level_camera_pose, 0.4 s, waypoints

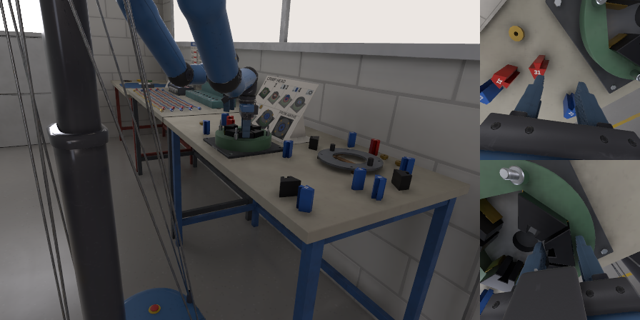R 35 325 1226, 0 100 0, 9 0 -100, 48. L -42 272 1469, 0 100 0, -37 0 -93, 48. Base. Camera 402, 1 34 94, 100 -4 0
R509581557500600500509500400048 L490568617500600500463500407048 B500500500

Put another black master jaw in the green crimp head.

R513572550500600500503500400048 L490568616500600500461500408056
